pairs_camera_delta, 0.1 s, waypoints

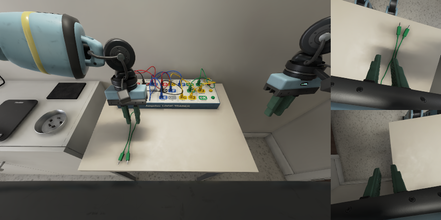R 350 5 374, 3 80 60, -100 8 -5, 22. L -112 34 404, 1 83 56, -100 2 0, 22. Base. Head 0 54. Camera 1264, 0 -59 -81

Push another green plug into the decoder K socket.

R: position x=+0 y=+0 z=+0 rotation rx=+0.2 ry=-0.3 rz=-0.1 | L: position x=-9 y=+15 z=-3 rotation rx=-5.4 ry=-0.1 rz=+0.1 | base forward=-1 left=+0 turn_left=+0.0 | head pan=-0.2 tilt=-0.2
